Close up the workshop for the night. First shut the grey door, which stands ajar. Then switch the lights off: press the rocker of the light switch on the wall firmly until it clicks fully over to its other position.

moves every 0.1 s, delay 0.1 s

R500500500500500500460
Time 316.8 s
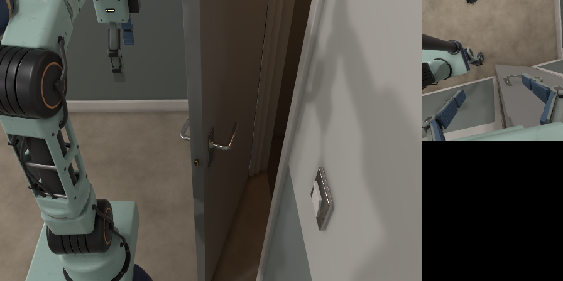C547 R451635436500600500498500600138e437585352

R502504497501501499460
R505510492503502497460
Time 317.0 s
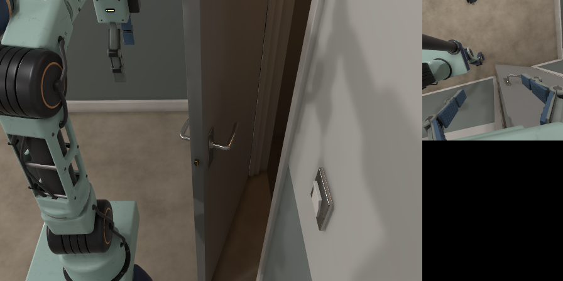C547 R451635436500600501499499600128e437585351

R509517486505503495460
R512521482506505494460
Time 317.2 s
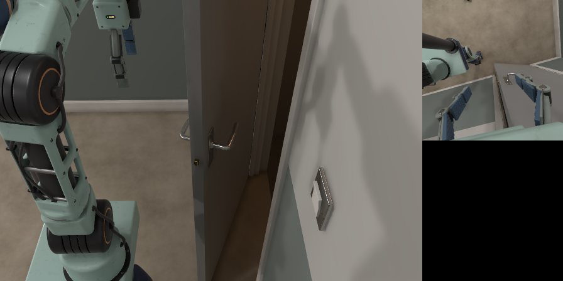C547 R453638434503600503500497600108e437585349

R518526479507506493460
R526533476509507491468
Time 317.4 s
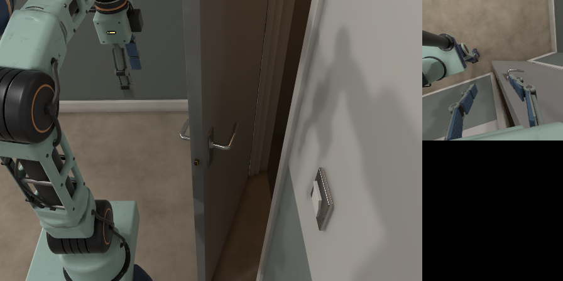C547 R456643430508599507504492600079e437585342

R532536475509508490500
R536535477509509489500e496511462
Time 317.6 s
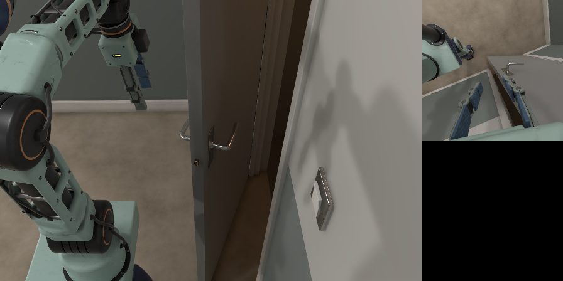C547 R462651425515598514509485598054e436587332

R539535481508509490500
R541534484506508490500
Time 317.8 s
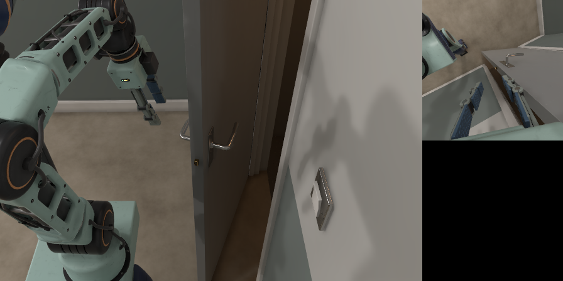C547 R472661419526595520515476596054e435590320

R543533486504508490500
R543533489503507491500
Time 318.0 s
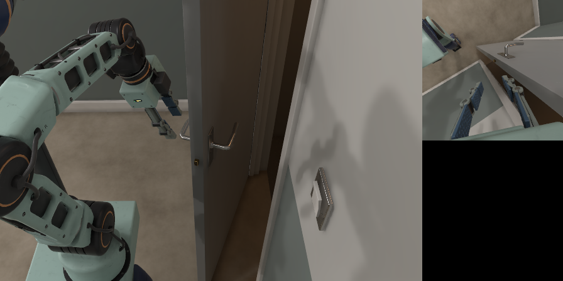C547 R481668416534592521519472594054e432591319

R543534490502506491500e496496511
R545535491501506491500e499493521
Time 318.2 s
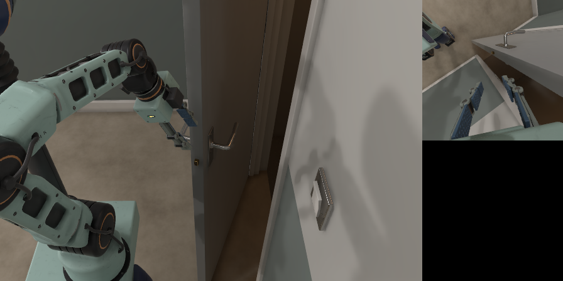C547 R491676414540589520522469593054e431590321

R543535493499506492500e500490533
R542537493497506492500e504489545
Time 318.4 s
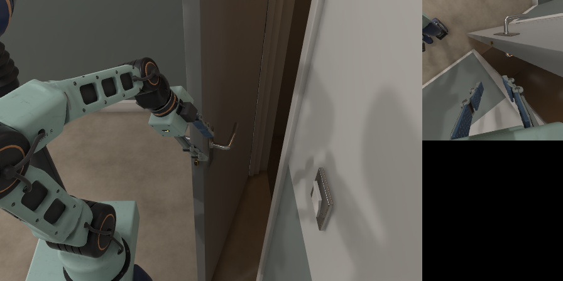C547 R500683412546587518524468592054e431588328

R540540493495505492500e510489554
R536542493492505492500e517492560
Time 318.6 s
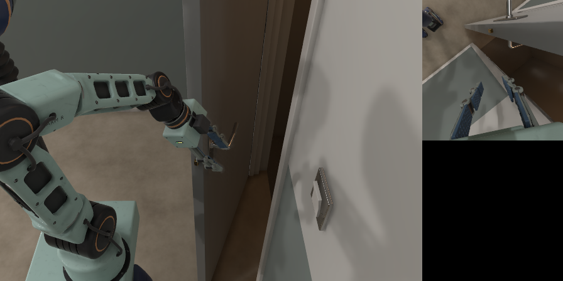C547 R509692411552585513526470592054e433585339

R530546491489504492500
R522547490487502493500
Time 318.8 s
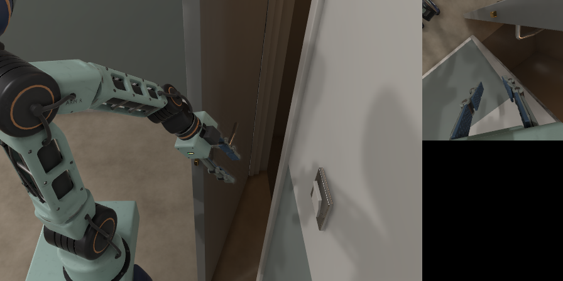C547 R514699409555583507527474593054e435585346

R511546489484501494500
R500543488482499495500
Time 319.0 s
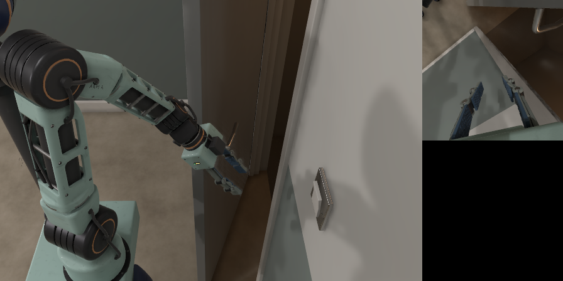C547 R518712406560580495527486595054e444586367

R489537491481497496500
R479531491481496498500
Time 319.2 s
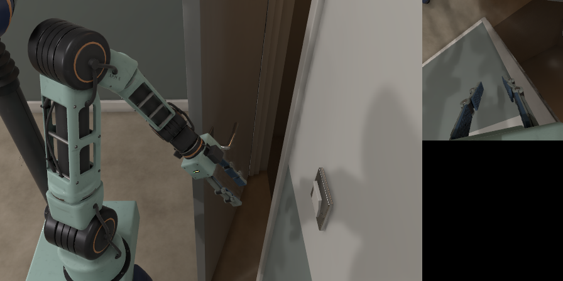C547 R517718404562578487526495597054e446588374

R471525495482495499500
R466520499482494501500
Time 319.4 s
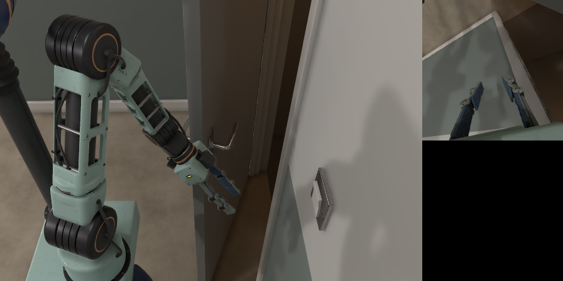C547 R512725403563574478522509597054e449592385

R462515503482493502500
R460510508483492503500
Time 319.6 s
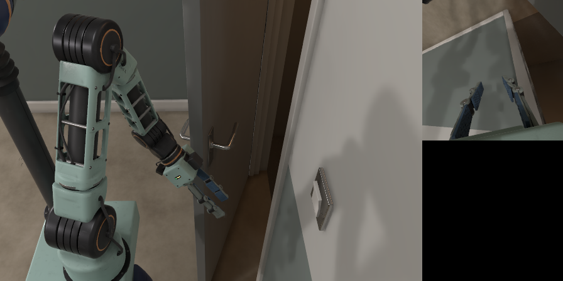C547 R502729404564571470516526595054e447597396

R459506514484491504500
R460502519485490505500
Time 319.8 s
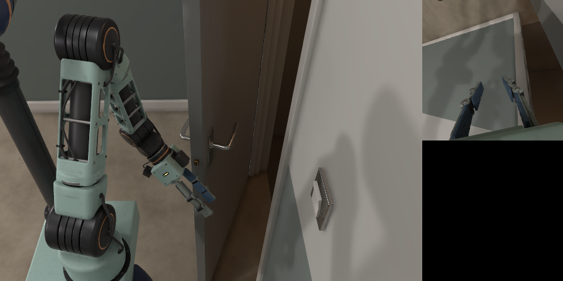C547 R495730405565569467511535593054e446599399

R462499524485489505500
R464495529485489505500
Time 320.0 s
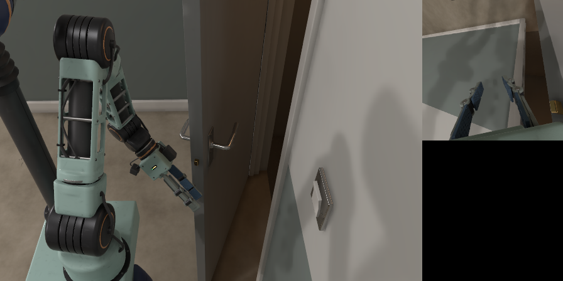C547 R485730411565567464499548588054e442602405

R466493535486488505500
R471491540487487505500
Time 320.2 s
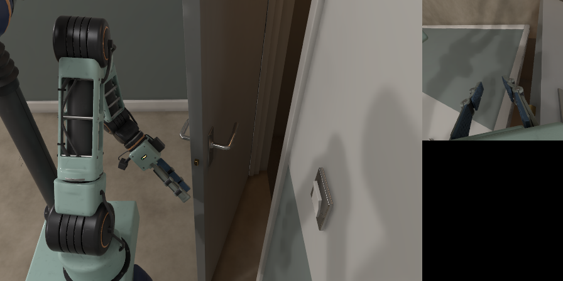C547 R479729417566565463492555583054e441603406

R475489543487487504500
R479487547487487504500
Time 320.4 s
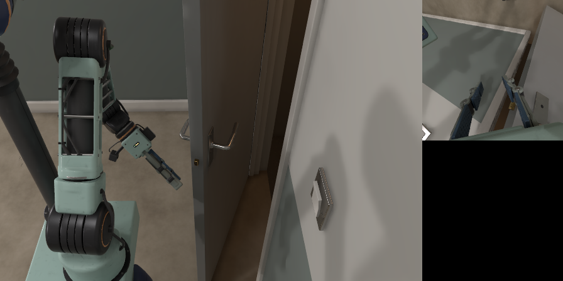C547 R471726428568564463480564574054e438607411

R484487549487487503500
R489486552488486502500
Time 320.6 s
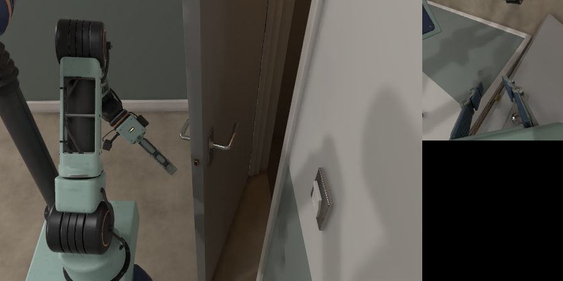C547 R468724436569562463473569567054e437608413

R493486554488485502500
R497486554488485502500
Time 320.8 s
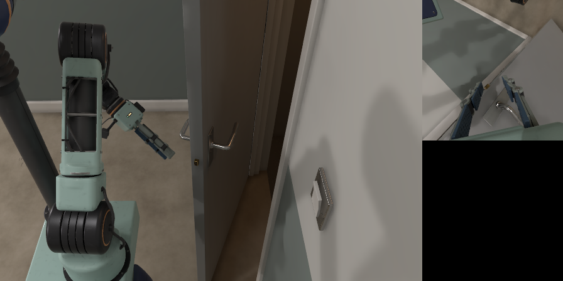C547 R465720451572560465463576554054e436614419

R502487555488485501500
R506488555487486499500
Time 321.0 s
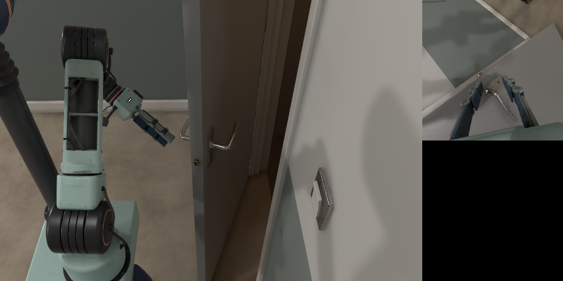C547 R465717462575558467457580542054e435619423

R508491549488487499500
R509493542490488499500
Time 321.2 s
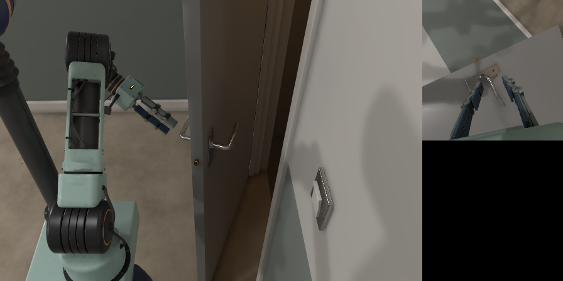C547 R466715471577555468455583533054e435623425

R509494532492490498500
R508496524494493498500
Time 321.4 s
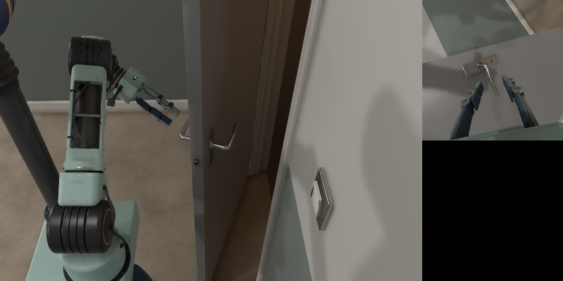C547 R468713480580552470452585521054e433630430

R506499514497496499500
R503500506499498499500
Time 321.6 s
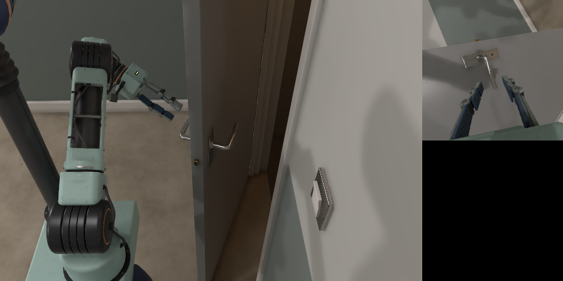C547 R469713484581551471452586517054e433632431

hold
hold
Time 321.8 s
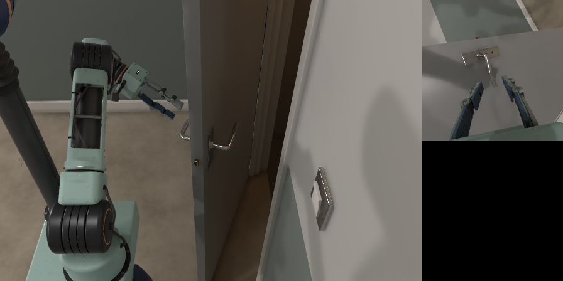C547 R470713484582550471453587516054e433633432

R501500500
R504502499
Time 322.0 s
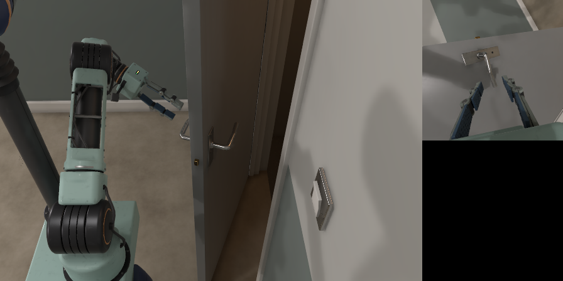C547 R470713484582550471453587516054e433633432

R508504498
R516509497500499500500
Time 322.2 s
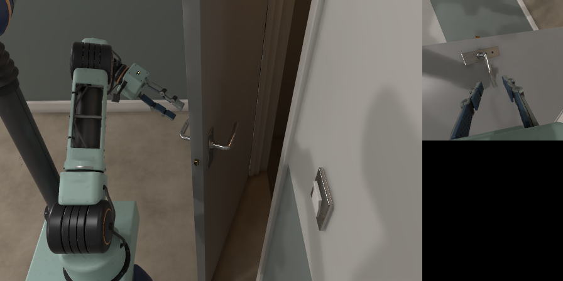C547 R471713484582550471453587516054e433633432

R522513495501499500493
R525515493
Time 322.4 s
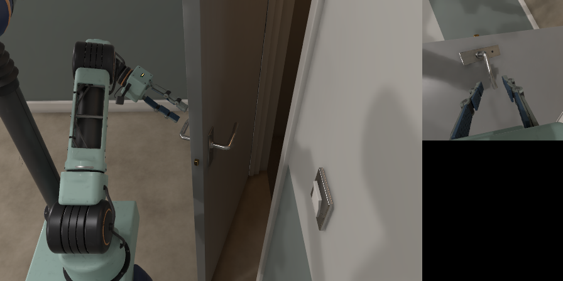C547 R476717483582550472453587516054e436633432

R524515493500500500487
R517511495
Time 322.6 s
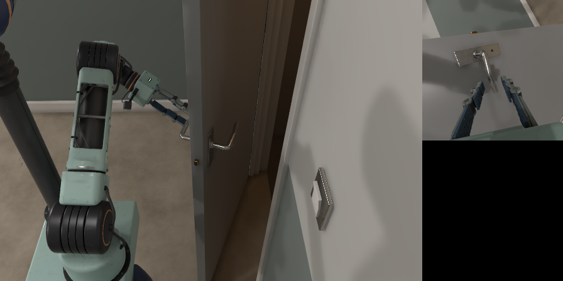C547 R481720481582550472453587516041e438633432

R511507497
hold
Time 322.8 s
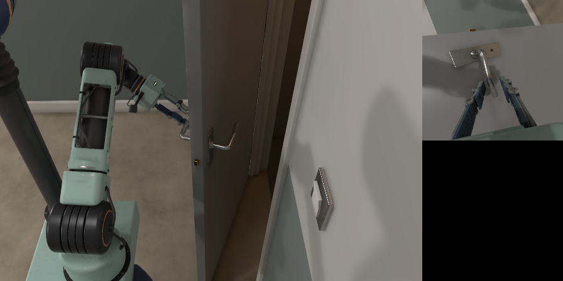C547 R484721481582550472453587516041e439633432

hold
R500500500
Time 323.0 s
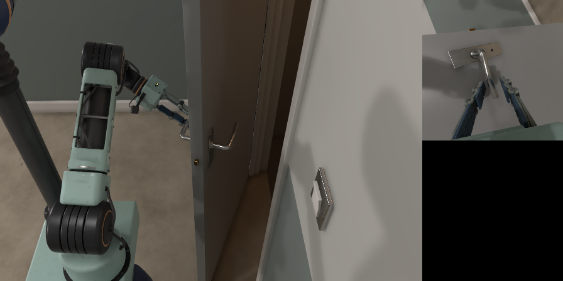C547 R484721480582550472453587516041e439633432

R500500500500500500460
hold
hold
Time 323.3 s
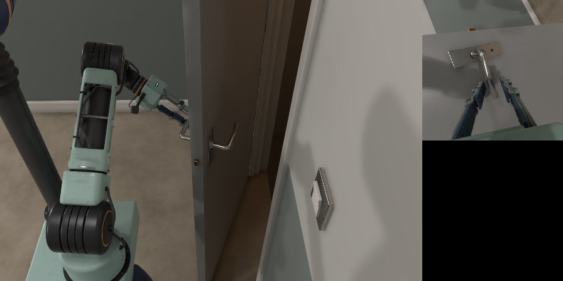C547 R484721480582550472453587516037e439633432

hold
hold
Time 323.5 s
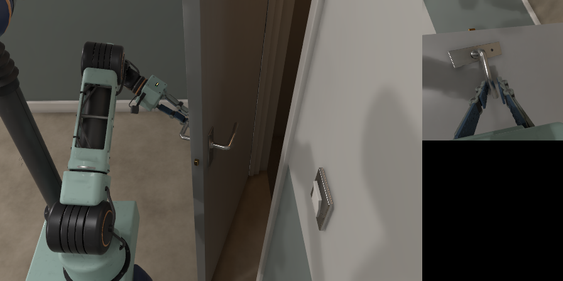C547 R484721480582550472453587516020e439633432

hold
R501502499500500500500
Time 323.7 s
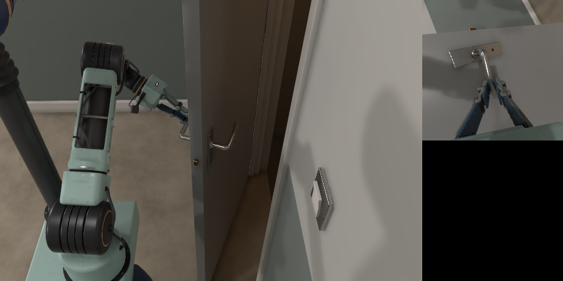C547 R484721480582550472453587516016e439633432

R504503499499500501500
R508505497497499501500
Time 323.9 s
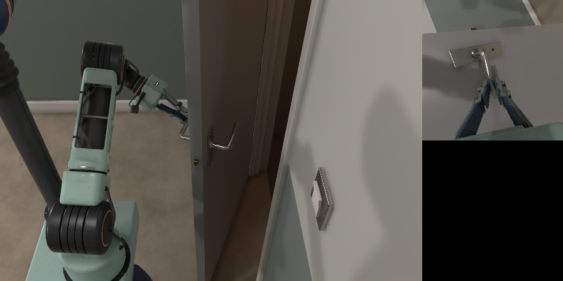C547 R484721480582550472452587514016e440633432

R513508495494499502500
R518512492490498503500
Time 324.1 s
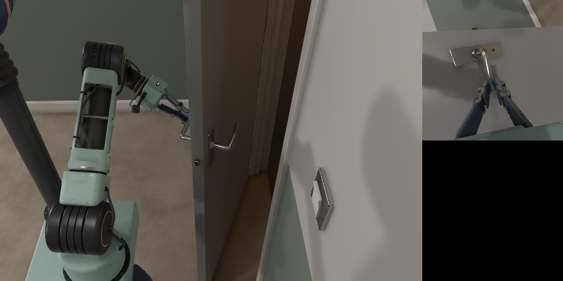C547 R485721480582550472451586512015e440633432

R523514490488497503500
R527515488486497503500
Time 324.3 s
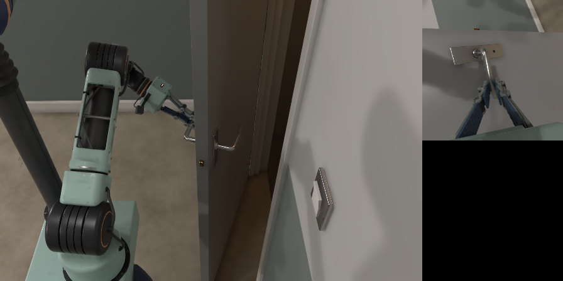C547 R490724478581550469448585501015e444635432

R528515488486497503500
R530515487486497503500
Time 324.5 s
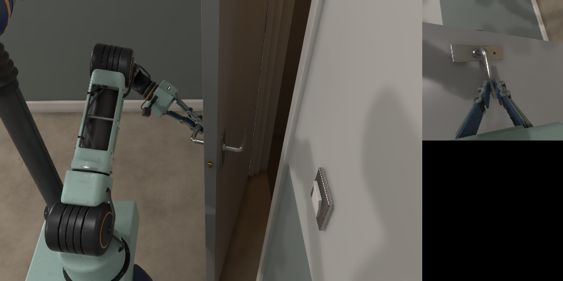C547 R494725476581549468446584492015e445635432

R531514487486496502500
R534514486485495502500
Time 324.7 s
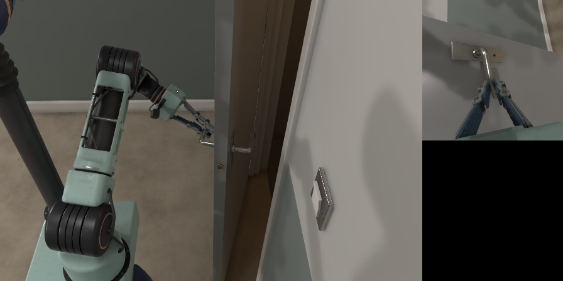C547 R501728473581547464444580477015e450638433

R537514486486495502500
R540513486488495501500
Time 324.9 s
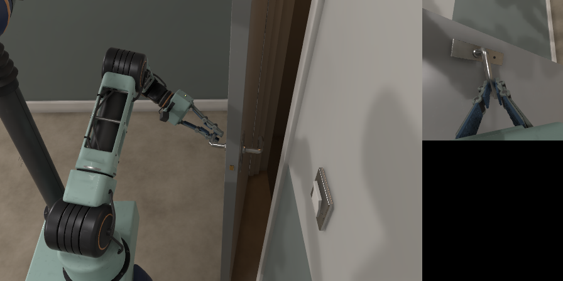C547 R507730470582545463444576468015e452639433

R541511488490494500500e520507498
R539509491493495500500
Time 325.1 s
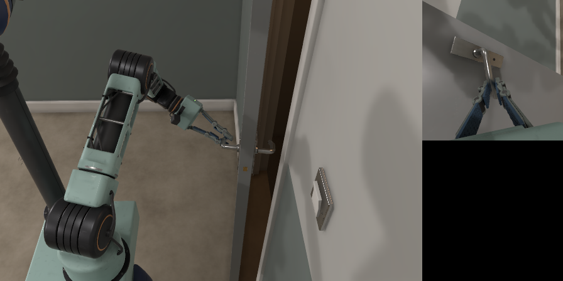C547 R515732467583542463445572458015e455640433

R534507493497495500500
R528506496499496499500
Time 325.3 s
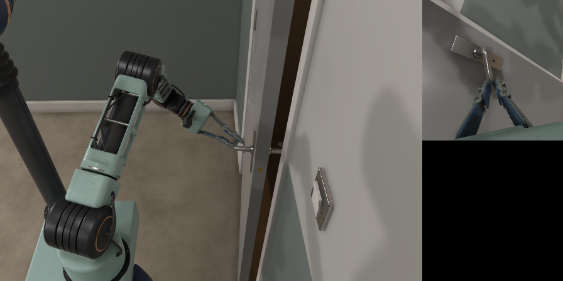C547 R524733465584540464447569451015e460640432

R521505498500497499500
R515505499501498499500
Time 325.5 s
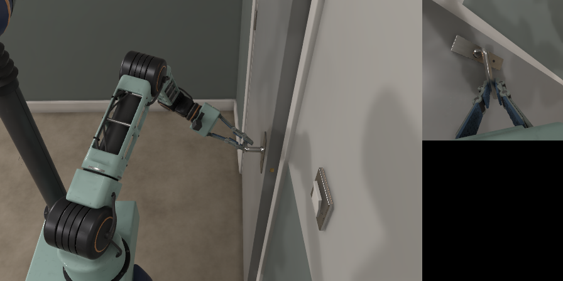C547 R530733464586539467449568447015e462640431

R510505500
R505505500
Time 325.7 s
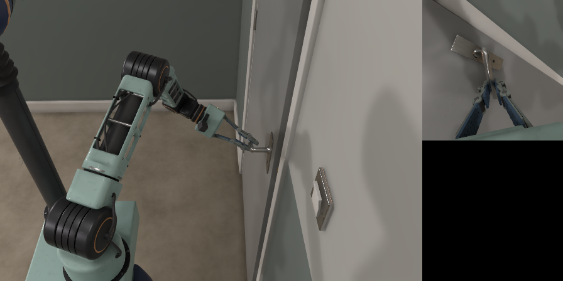C547 R534733464587539469450568446015e463639430

hold
hold
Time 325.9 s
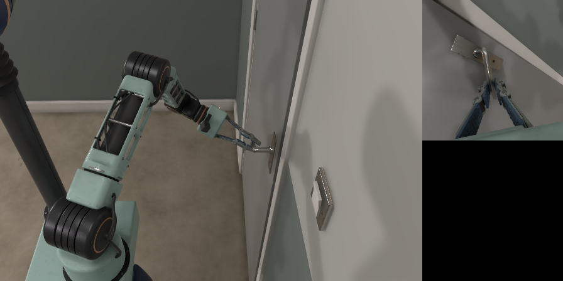C547 R535733464587539469450568446015e464639430

hold
R501505501
R503505500502500500500
R505505500
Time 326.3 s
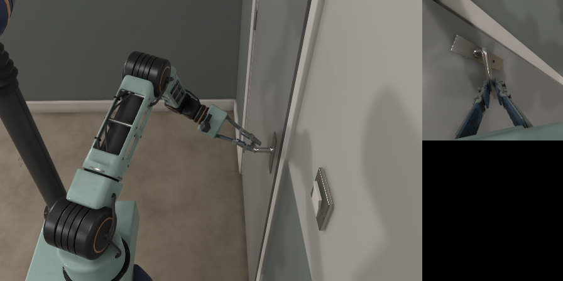C547 R535733464587539469450568446015e464639430

R506505500501499500500
R506505500
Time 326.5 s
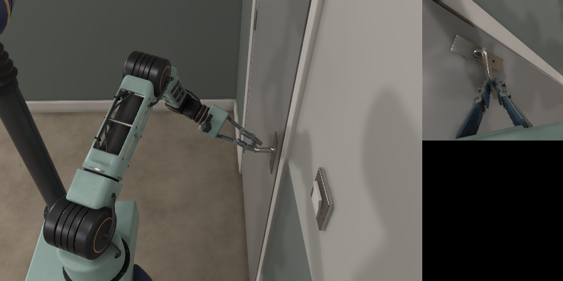C547 R536733463587539470451568446015e464639429

R506505500
R506505500501500500500
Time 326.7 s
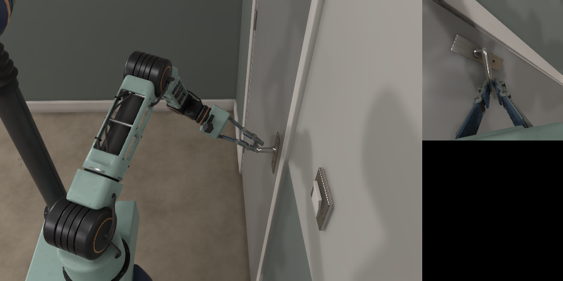C547 R537733463587539471451568445015e465639429

R506505500
R505505500502499500500
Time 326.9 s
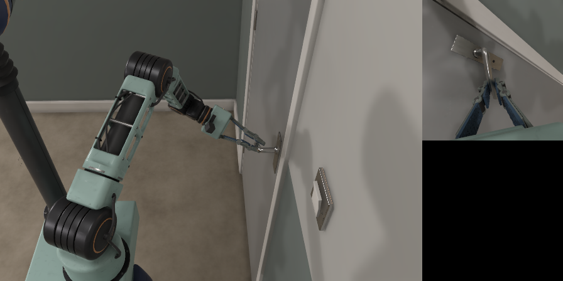C547 R539733463587539471451568445015e465639429

R508505500
R501501500499501500500
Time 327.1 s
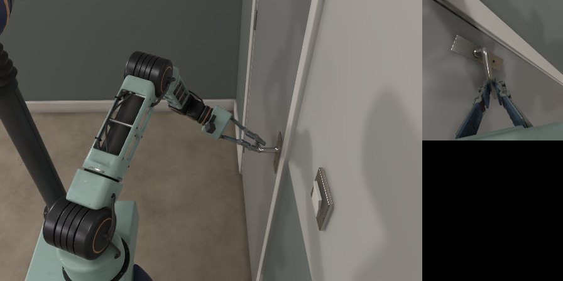C547 R539733463588539472452568445015e465638429

hold
hold
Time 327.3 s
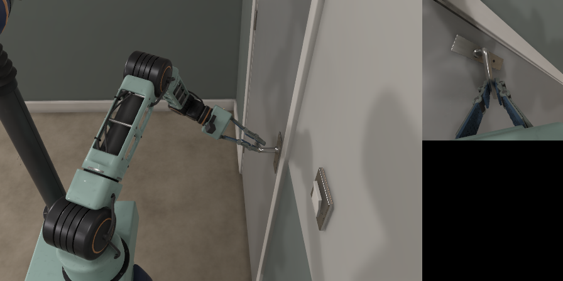C547 R539733463587539471451567444015e465638429

R501501500500500500500
hold
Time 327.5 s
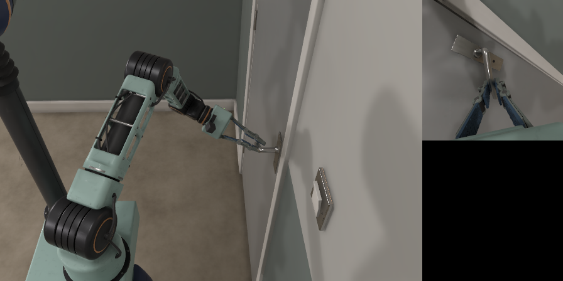C547 R539733463587539471451567445015e465638429

hold
R501498503506500500500
R500494505512500501500
